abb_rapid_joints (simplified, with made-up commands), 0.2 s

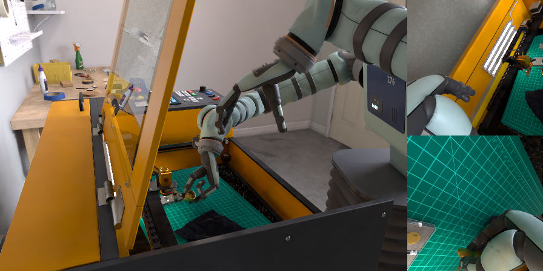R joints 72 21 -57 74 -123 63 31, 584 101 41, 70 55 -46, -69 33 -64, 2, tips 12 29 104, 13 50 105, 6 38 53. L joints 71 89 -30 128 113 -104 91, 462 270 282, 0 0 -100, -100 0 0, 81, tips 13 10 103, 18 -89 104, 3 -90 105. Torso joints 191. Camera 521 774 459, 4 -93 -36, -100 -4 0
T_ROB_R: MoveAbsJ [72.1,21.2,-57.3,74.4,-122.6,63.3,30.8], v10, fine, tool0;
T_ROB_R: g_MoveTo 2.0;
T_ROB_R: Set_thumb [12.3,29.3,104.0];
T_ROB_R: Set_index [13.1,50.2,105.0];
T_ROB_R: Set_middle [5.7,37.6,53.2];
T_ROB_L: MoveAbsJ [70.9,89.1,-30.1,128.0,113.0,-104.4,91.2], v10, fine, tool0;
T_ROB_L: g_MoveTo 80.6;
T_ROB_L: Set_thumb [12.7,10.3,103.3];
T_ROB_L: Set_index [17.8,-89.0,104.3];
T_ROB_L: Set_middle [3.4,-89.5,105.3];
Set_torso [191.1];

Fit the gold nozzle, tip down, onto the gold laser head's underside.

T_ROB_R: MoveAbsJ [66.4,20.2,-52.0,75.8,-123.3,57.7,39.9], v150, fine, tool0;
T_ROB_R: g_MoveTo 0.0;
T_ROB_R: Set_thumb [13.8,43.8,98.5];
T_ROB_R: Set_index [15.3,36.3,99.9];
T_ROB_R: Set_middle [5.7,37.7,53.2];
